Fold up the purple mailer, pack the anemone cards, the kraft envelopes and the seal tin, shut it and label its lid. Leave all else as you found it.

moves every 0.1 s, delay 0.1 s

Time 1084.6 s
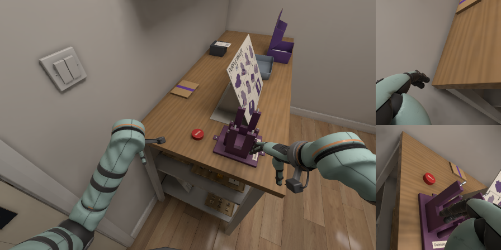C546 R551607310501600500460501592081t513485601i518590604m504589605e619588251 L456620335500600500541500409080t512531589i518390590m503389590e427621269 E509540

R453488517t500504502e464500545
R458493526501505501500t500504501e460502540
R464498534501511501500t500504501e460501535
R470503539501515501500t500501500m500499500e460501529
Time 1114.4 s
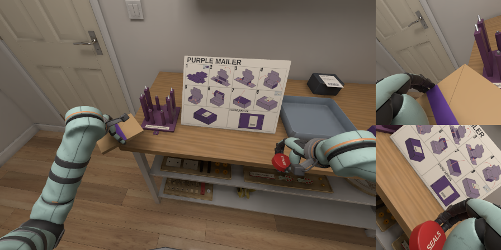C546 R569608313500600500499500600046t513510605i518569605m504568605e628561244 L436608346520596522560506420080t513522596i518402599m504402601e408615271 E509540

B504465527
B504469524
B503474520
B502478517
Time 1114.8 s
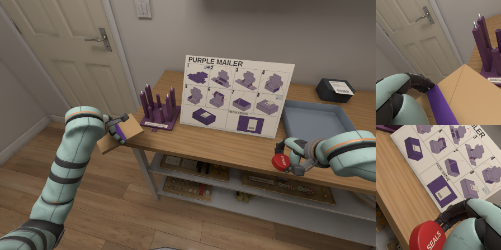C546 R569608313500600500499500600046t513510605i518569605m504568605e628561244 L436608346520596522560506420080t513522596i518402599m504402601e408615270 E509540

B501482514
B501486511
B501491507
B501495504
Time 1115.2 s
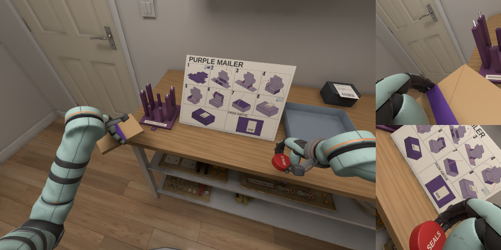C546 R569607313500600500499500600046t513510605i518569605m504568605e629561245 L436608346520596522560506420080t513522596i518402599m504402601e409615269 E509540

hold
hold
hold
hold
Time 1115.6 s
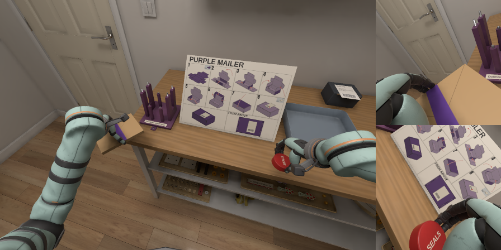C546 R570607313500600500499500600046t513510605i518569605m504568605e630561245 L436608346520596522560505420080t513522596i518402599m504402601e410615269 E509540

hold
hold
hold
hold
E491500
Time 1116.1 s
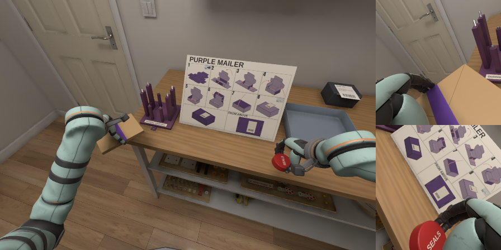C546 R569607313500600500499500600046t513510605i518569605m504568605e630561245 L436608346520596522560505420080t513522596i518402599m504402601e410615269 E509540

E468500
E438500
E415500
E412500
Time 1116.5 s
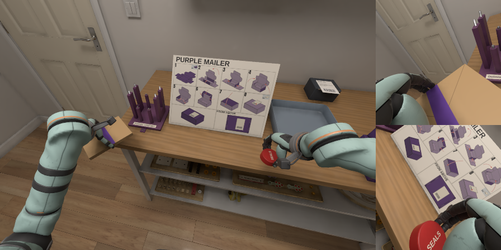C546 R559607320500600500488500599046t513510605i518569605m504568605e627561260 L423608338518596524569505428080t513522596i518402599m504402601e406615259 E502540

E432500
hold
hold
hold
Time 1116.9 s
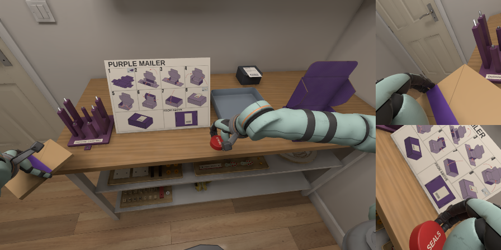C546 R528608334500600500457500590046t513510605i518569605m504568605e611561298 L393608309509596528588505453080t513522596i518402599m504402601e401615228 E484540

Rt503522496
hold
hold
hold
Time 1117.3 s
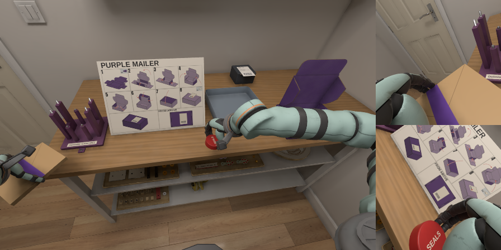C546 R526608335500600500456500590046t514510605i518569605m504568605e610561300 L391608307509596528589505454080t513522596i518402599m504402601e401615226 E483540

B500498500
B501492499
B502485497
B504477495
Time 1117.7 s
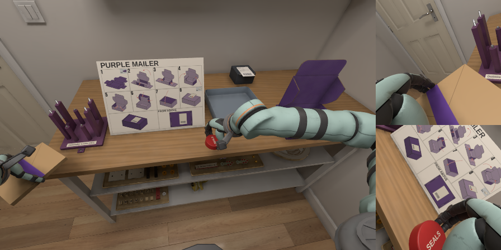C546 R526607335500600500456500590046t514510605i518569605m504568605e611561300 L392609307509595528589505454080t513522596i518402599m504402601e402615227 E483540

B505468494
B506460493
Rt500522496 B506454492
B507449490
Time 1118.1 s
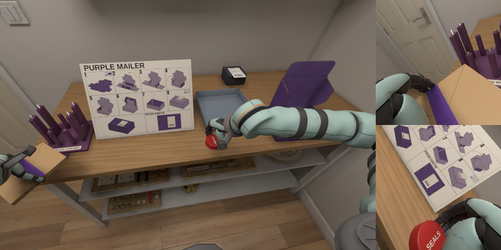C546 R526607335500600500456500590046t514510605i518569605m504568605e611561300 L392609307509596528589505454080t513522596i518402599m504402601e402615227 E483540

B508444489
B509439489
B509435488
B509432487
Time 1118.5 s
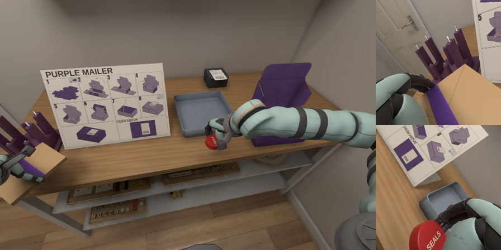C546 R526607335500600500456500590046t513510605i518569605m504568605e610561300 L392609307509595528589505454080t513522596i518402599m504402601e401615226 E483540

B510431487
B510431488
B509432488
B509433487
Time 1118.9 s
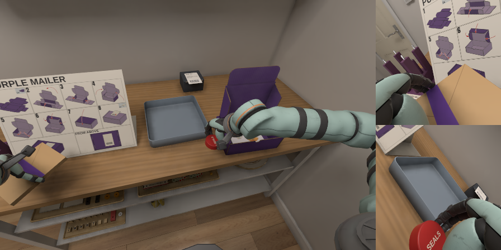C546 R525608335500600500456500590046t513510605i518569605m504568605e609561299 L391608307509596528589505454080t513522596i518402599m504402601e400615226 E483540

B509436488
B509439489
B508443489
B507449490
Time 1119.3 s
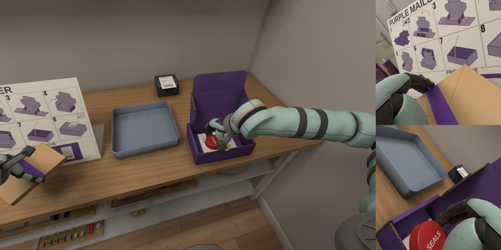C546 R525608335500600500456500590046t513510605i518569605m504568605e609561300 L391608306509596528589506454080t513522596i518402599m504402601e400615226 E483540

B506455492
B506462493
B505469494
B503477496
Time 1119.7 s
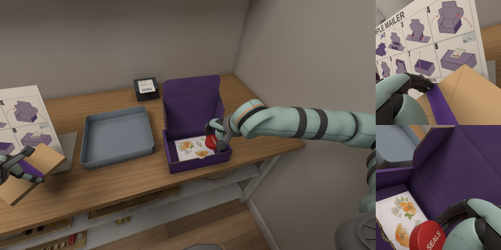C546 R525608335500600500456500590046t513510605i518569605m504568605e610561300 L391608306508596528589506454080t513522596i518402599m504402601e401615226 E483540

B502485498
hold
hold
hold
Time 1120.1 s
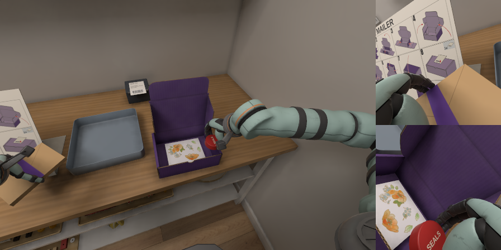C546 R525608335500600500456500590046t513510605i518569605m504568605e608561299 L391608306508596528589506454080t513522596i518402599m504402601e399615225 E483540

hold
hold
hold
hold
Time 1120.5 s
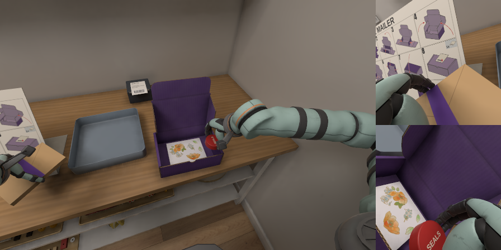C546 R526607335500600500456500590046t513510605i518569605m504568605e610561300 L391609307509596528589505454080t513522596i518402599m504402601e401615226 E483540

hold
hold
hold
R500499499 L500499499
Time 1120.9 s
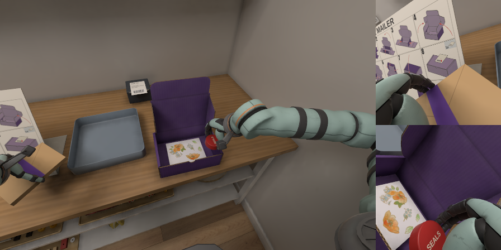C546 R526608335500600500456500590046t513510605i518569605m504568605e610561300 L391608307509596528589505454080t513522596i518402599m504402601e401615226 E483540

Re499499499 Le499493495
R501500499e499498497 L500499499e499488491
Re498497496 Le499485489
Re498497497 L500500498e499484488
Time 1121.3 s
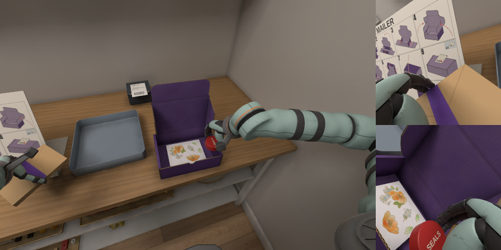C545 R525610336500600500456500590046t513510605i518569605m504568605e609563300 L391611308509596528589505454080t513522596i518402599m504402601e400615225 E483540

Re497495496 Le499482488
Re497494495 Le500480488
Re497494495 Le500479488
R500499499e497494495 Le500479489
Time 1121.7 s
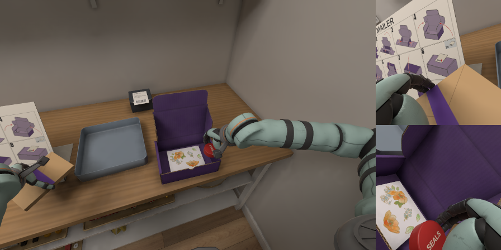C544 R524619339500600500456500590046t513510605i518569605m504568605e608569302 L390620311509596528589505454080t513522596i518402599m504402601e399616223 E483540

Re497493495 Le501480490
Re497493495 Le502480491
Re497493495 L501498499e501480492
R500498499t500522496e497493495 Le501482493
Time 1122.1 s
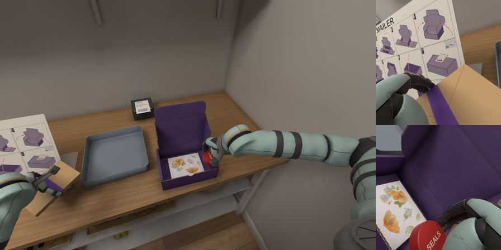C543 R523628343500600500455500590046t513510605i518569605m504568605e605575303 L389629314509596528589506454080t513523596i518402599m504402601e398617222 E483540

Re497494496 Le501485495
Re498495497 Le501488496
L500498499
Re499498499 Le500496499
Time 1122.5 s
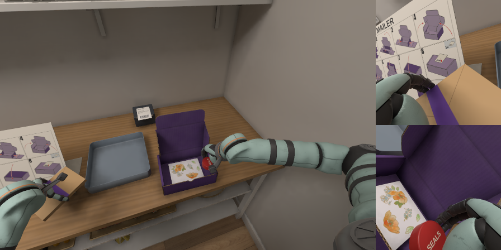C542 R523635345500600500455500590046t512510605i518569605m504568605e604579303 L388636316509596528589505454080t513523596i518402599m504402601e398617221 E483540

hold
L500497499
hold
hold
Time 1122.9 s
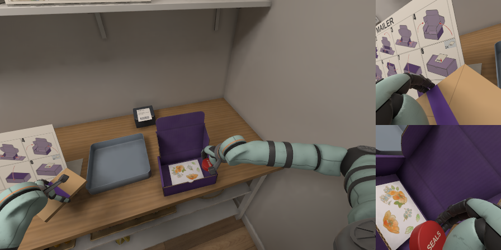C542 R522637345500600500455500590046t512510605i518569605m504568605e604581303 L388638316509596528589505454080t513523596i518402599m504402601e398617221 E483540

R502496487 L518497500500504500500
R506495475500501500500 L537497501500507500500
R517492469500505500500 L545496500500509500500
R527490469500508500500 L547496500500510500500e512506505
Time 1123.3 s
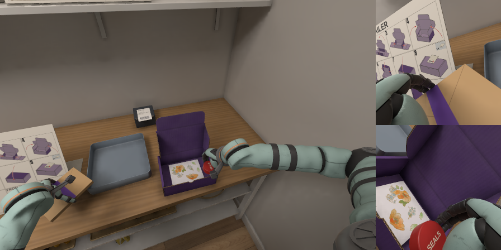C542 R524636340500600500456500590046t512510605i518569605m504568605e606580301 L396638317510596528586505450080t513523596i518402599m504402601e401619222 E483540

R529490479500510500500 L548497501500510500500e512506506
R526491490500510500500 L548497502500510499500e515507508
R515494496500507499500 L547498502500510499500e516507509
R505498499 L547498502500510500500e516506509
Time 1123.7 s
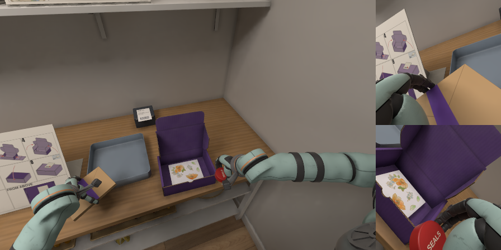C541 R535633331499600500469499595046t512510605i518569605m504568605e614574294 L417637318514596526578505437080t513523596i518402599m504402601e407622225 E483540

L547498501500510500500e517506510
L547497501500510499500e517505511
L547496500500510499500e518504512
Rt502522496m500492498 L548496500500510499500e519503512
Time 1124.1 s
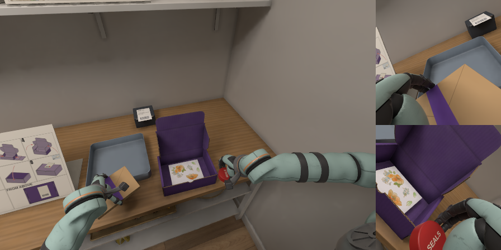C542 R536633331500600500471500596046t512510605i518569605m504568605e615574293 L438637318518596523568505426080t513523596i518402599m504402601e415625229 E483540

L548498502500510499500e518502514
L547498504500510500500e518501516
L546499507500510500500e511497522
L546500510501511499500e500489532
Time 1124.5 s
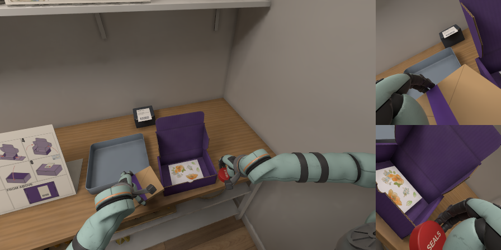C541 R536633331500600500471500596046t513510605i518569605m503568605e614574293 L459637319521596520556505417080t513523596i518402599m504402601e423626235 E483540

L544501513500511499500e498486536
L542501515500510499500e508487533
L543501516500510499500e516489529
L543501517500510499500e519488527
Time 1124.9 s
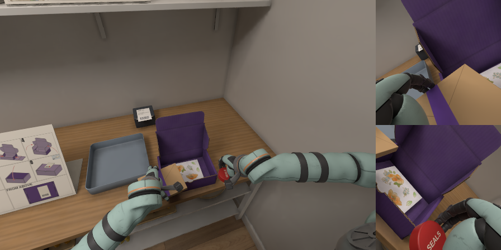C542 R536633331500600500471500596046t513510605i518569605m503568605e615574293 L480638325524596517542505409080t514523596i518402599m504402601e426621249 E483540

L539501520500510499500e519486527
L532501525501508499500e517483528
L519501531501505499500e512481527
L507501535500503499500e509480525
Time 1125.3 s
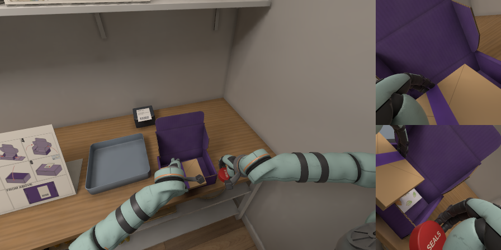C542 R536633331500600500471500596046t513510605i518569605m503568605e614574293 L497639334526596513529505404080t514523596i518402599m503402601e434615262 E483540

L500500534e507481522
L497499529e505484517
L497498516e503490510
hold
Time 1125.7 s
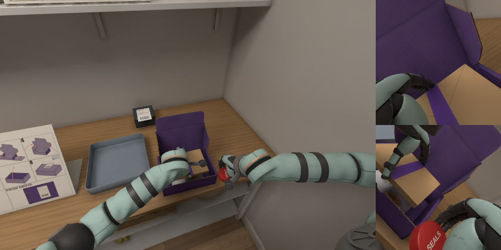C542 R536633330500600500471500596046t513510605i518569605m503568605e614574293 L500641348526596512526505404080t514523596i518402599m503402601e438607271 E483540

L498498500
hold
hold
hold
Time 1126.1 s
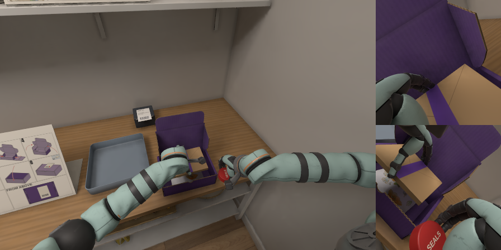C542 R536633331500600500471500596046t513510605i518569605m503568605e614574293 L499641350527596512527505404080t514523596i518402599m503402601e438606272 E483540

hold
L498498498
L498498498
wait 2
L499508502
